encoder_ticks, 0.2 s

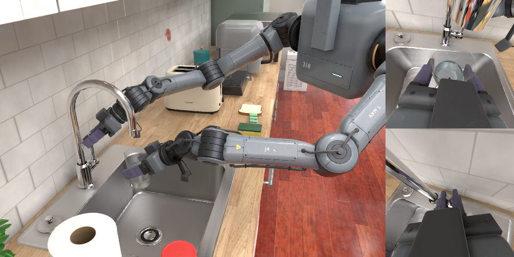R joints 57 19 -44 58 -18 -52 65, 824 -230 129, 79 -14 -60, -18 -98 -1, 16. L joints 52 10 -48 64 -35 -20 45, 717 -61 97, 58 -64 -50, -74 -67 0, 74. Torso joints 471. Base. Camera 895 766 624, -36 -82 -44, -91 42 -3
2697,2267,1542,2712,1846,1456,2788,16,2634,2167,1504,2776,1652,1826,2560,74,471,0,0,2048

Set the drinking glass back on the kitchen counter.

2697,2267,1542,2713,1846,1456,2788,40,2604,2178,1501,2843,1661,1788,2575,63,471,0,0,2048
